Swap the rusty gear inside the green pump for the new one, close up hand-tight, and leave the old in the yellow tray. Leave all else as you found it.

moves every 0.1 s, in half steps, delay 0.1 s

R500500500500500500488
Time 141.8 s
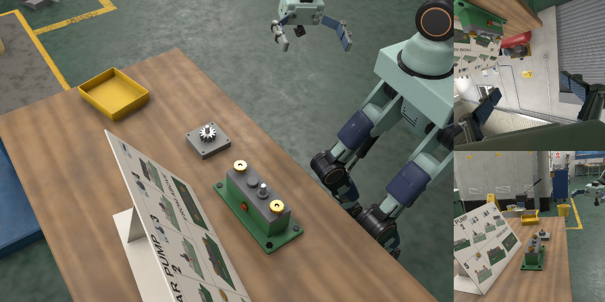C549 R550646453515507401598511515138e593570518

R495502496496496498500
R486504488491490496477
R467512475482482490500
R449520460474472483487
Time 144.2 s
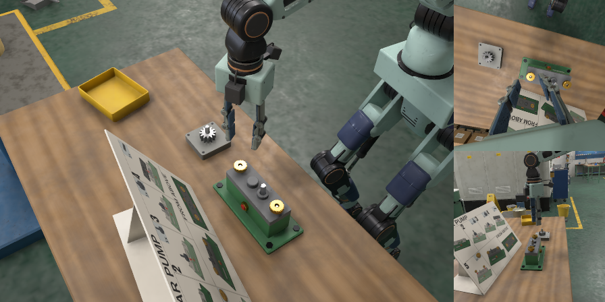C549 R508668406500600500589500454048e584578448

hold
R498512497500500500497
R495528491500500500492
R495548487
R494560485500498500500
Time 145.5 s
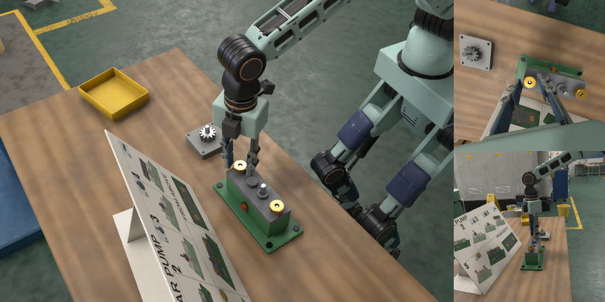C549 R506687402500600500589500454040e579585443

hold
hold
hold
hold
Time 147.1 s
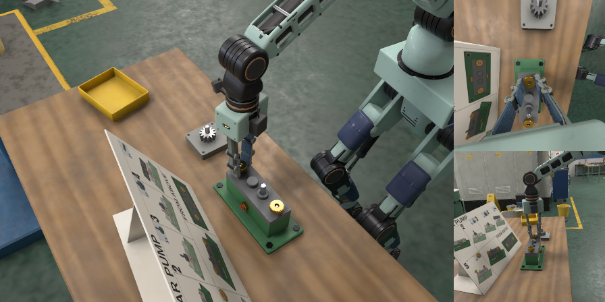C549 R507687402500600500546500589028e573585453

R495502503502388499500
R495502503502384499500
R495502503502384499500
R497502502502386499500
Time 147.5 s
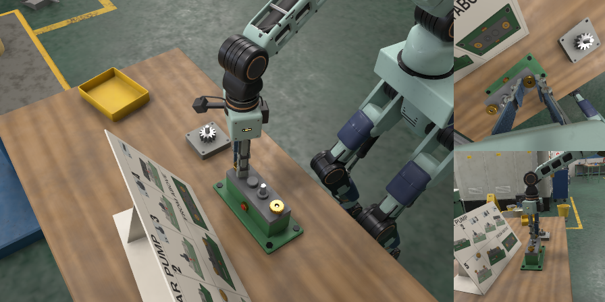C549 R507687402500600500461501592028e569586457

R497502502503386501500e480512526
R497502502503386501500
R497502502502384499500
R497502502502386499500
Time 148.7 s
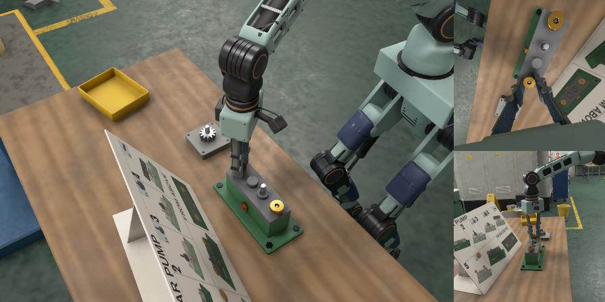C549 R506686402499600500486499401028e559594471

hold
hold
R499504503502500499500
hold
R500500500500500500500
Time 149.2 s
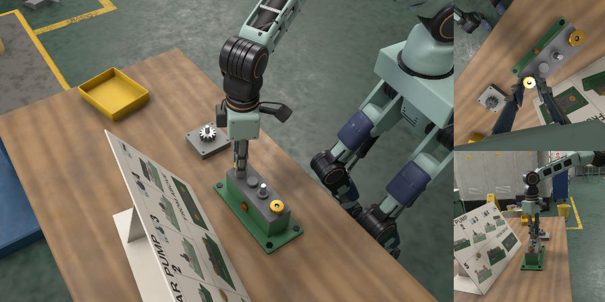C549 R506686402499600499506499400028e558595472

hold
hold
hold
R498500501500502500510
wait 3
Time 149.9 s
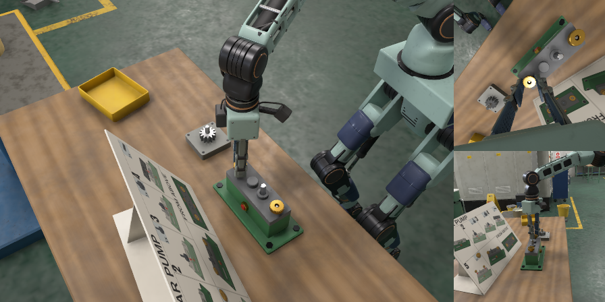C549 R506686402499600499505499400038e558595472

R502500499500502500500
R500502500502538499500
R501504502500586500500
R500502500498610501500
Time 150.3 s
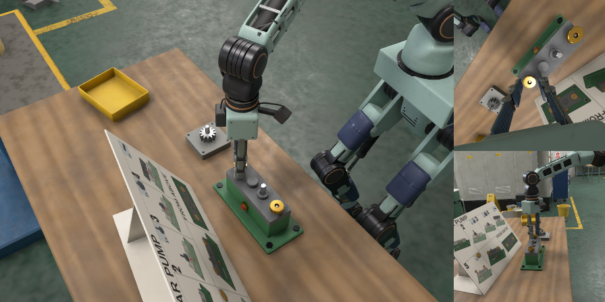C549 R506687402500600500484500401038e559594470

R499500503499612503500
R500500500501614502500
R500500500500616500500
R500498500498614501500e512490486
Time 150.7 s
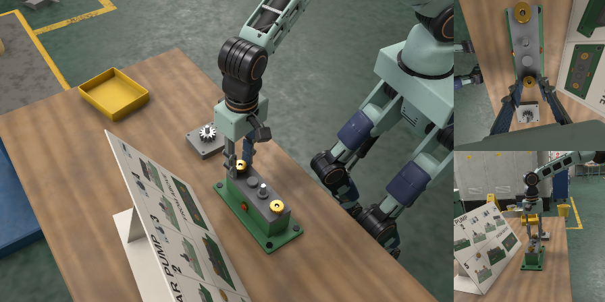C549 R506687402500600500414500449038e563590465

R500498500499612503500
R500498500499614503500
R500498500498616501500
R500500500498614501500
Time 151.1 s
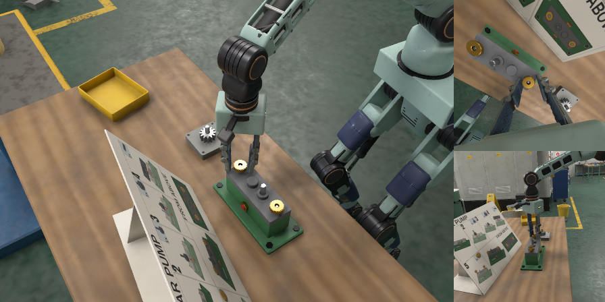C549 R506687402500600500405500532038e567588461

R499500498498614501500
R502500499500612500500
R500500500500614500500
R500498500498614501500
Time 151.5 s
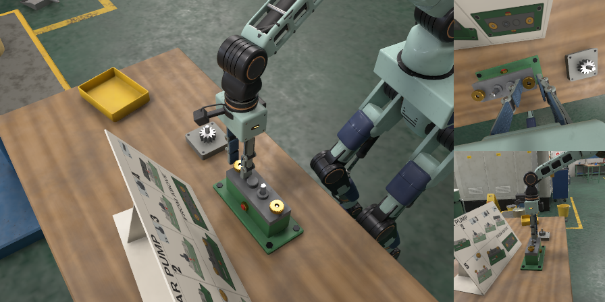C549 R506687403500600500464500593038e570586456

R500498500499614503500
R500500500501612502500e510496482
R501500497500614500500
R500500500498614501500
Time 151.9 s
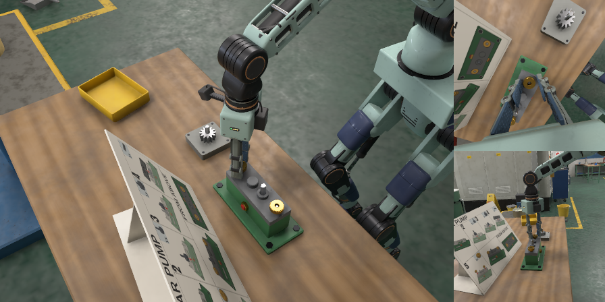C549 R506687402500600501548500588038e573585452

R500500500498614501500
R500500500498614501500
R500500500500616500500
R502498499500614500500
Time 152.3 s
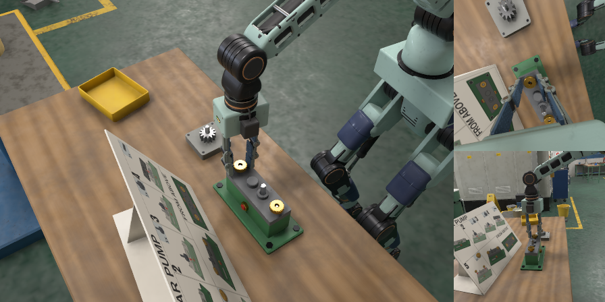C549 R506687402500600500598500519038e577585447

R500500500500610500462
R500500500500576500500
R500500500500530500500
hold
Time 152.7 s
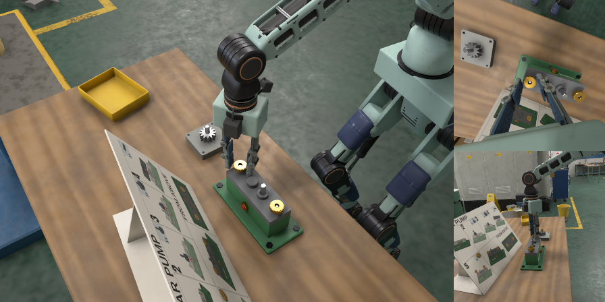C549 R506687402500600500589500455038e579585443

hold
hold
hold
hold
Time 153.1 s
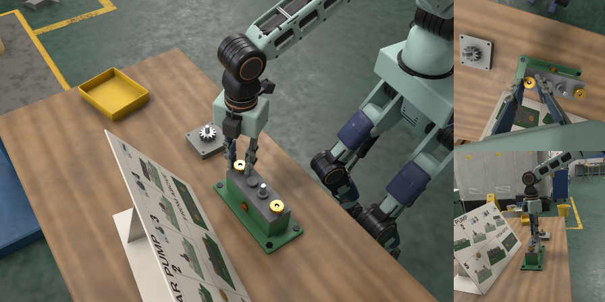C549 R506687402501600500589500455029e579585443

hold
hold
R498500501501452502500
R498500501501404502500
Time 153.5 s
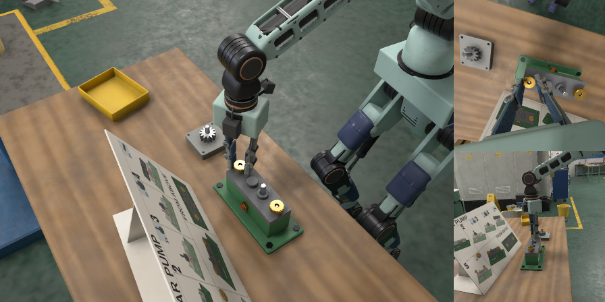C549 R506687402500600500591500460028e578585444

R498500501500388500500
R498500501500384500500
R497500502500386500500e482500529
R497502502500386500500
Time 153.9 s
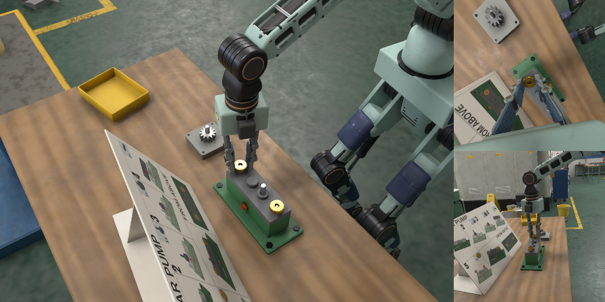C549 R506687402500600500591500542028e575585449

R497502502500384500500
R497502502502384499500
R497502502502384499500
R497502502502386499500
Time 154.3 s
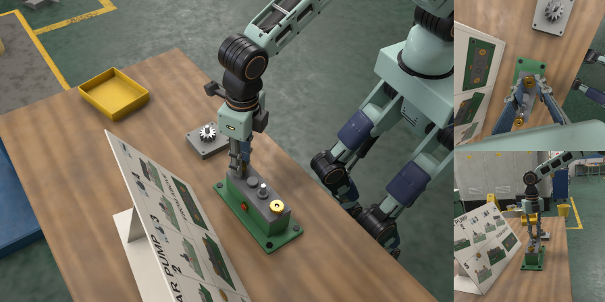C549 R507687402500600500526500597028e572585454

R497502502502386499500
R497502502502384499500
R497504502502384499500e480510526
R497504502502386499500
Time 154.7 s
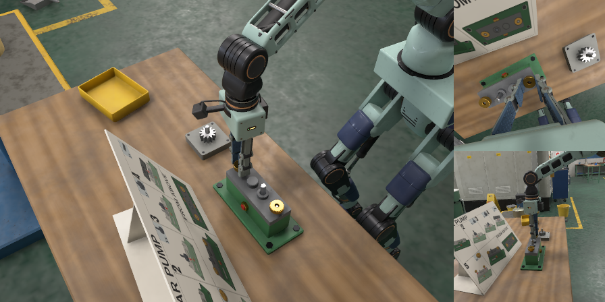C549 R507686402500600500443500582028e568586459

R497504502502384499500
R497504502502384499500
R497504502502384499500
R497504502502386499500
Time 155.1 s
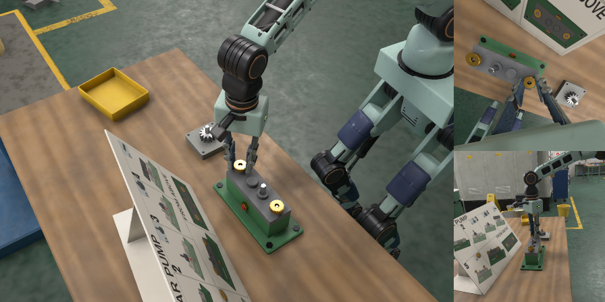C549 R507686402500600500400500509028e565589463

R497504502502386499500e480518526
R498504504502386499500
R498506504501386497500
R498506504502386496500
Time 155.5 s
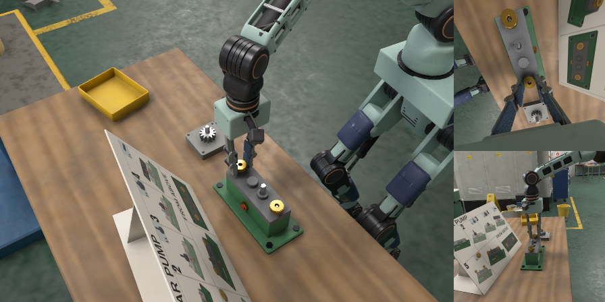C549 R507686402499600500429499429028e561592468

R498506504503384498500
R498506504502392499500
R498506504502434499500
hold
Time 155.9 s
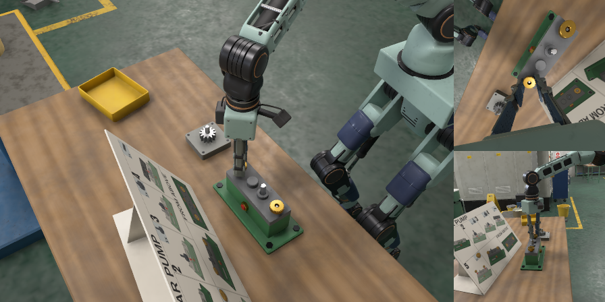C549 R506686402499600499501499400028e559594471

hold
R498506504502500499500
hold
hold
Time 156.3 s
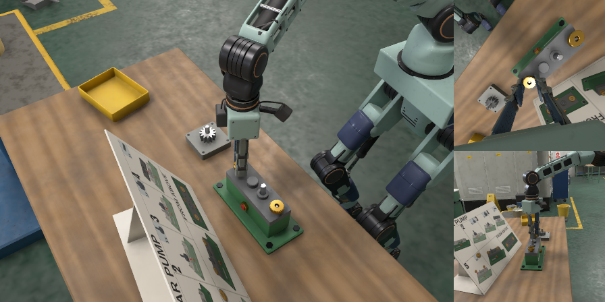C549 R506686402500600499506499400028e558595471

R500500500500500500500
hold
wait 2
R498500501500500500510
hold
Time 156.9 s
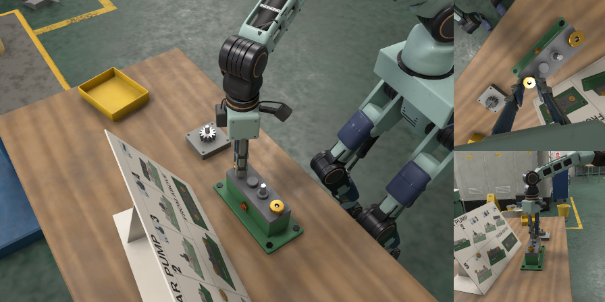C549 R506686402500600499506499400028e559594471

hold
hold
R502502499500504500500
R500502500502540499500
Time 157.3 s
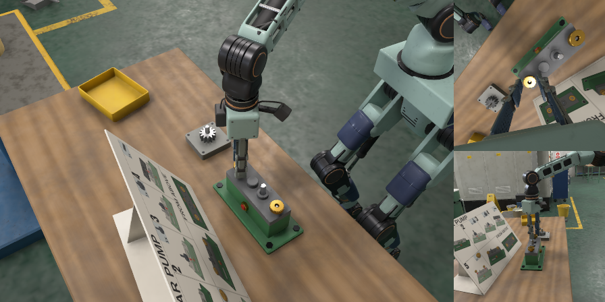C549 R506686402500600499506499400038e559594471

R498504501501586502500
R498502501499610503500
R501500502498614501500
R500500500498614501500
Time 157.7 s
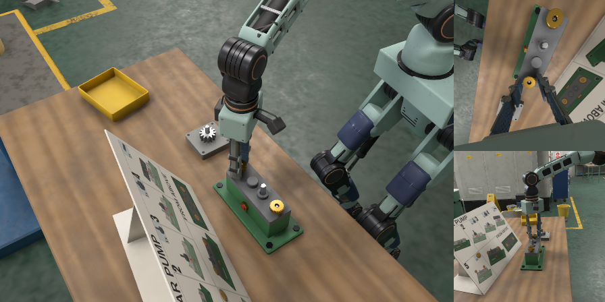C549 R506687402500600500445500417038e562591467

R500498500501614502500
R500498500501614502500
R500498500498616501500e512490486
R500500500498614501500
